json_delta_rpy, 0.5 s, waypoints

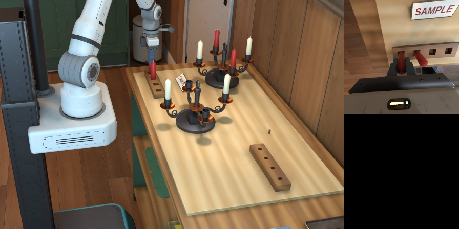R 385 361 92, 0 0 -100, 1 -100 0, 20. Base. Camera -6 -1535 998, 22 83 -52, 97 -24 3

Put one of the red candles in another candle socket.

{"arm": {"position": {"x": 13.9, "y": -41.8, "z": 96.4}, "grip": 0.15}}
